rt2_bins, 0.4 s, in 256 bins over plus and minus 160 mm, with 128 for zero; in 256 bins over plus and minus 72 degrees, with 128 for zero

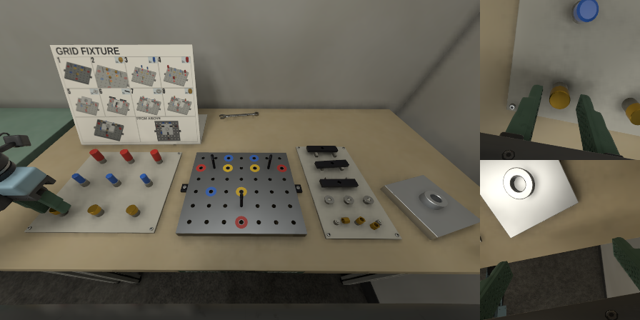R 321 -522 135, -1 1 -100, 0 -100 -1, 110. L 383 436 33, 0 0 -100, 0 -100 0, 38. Base. Head 0 48. Camera 215 0 383, 67 0 -74, 0 -100 0

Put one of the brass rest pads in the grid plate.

0 128 128 128 128 128 128 0 128 128 126 128 128 127 229 128 128 128 128 128
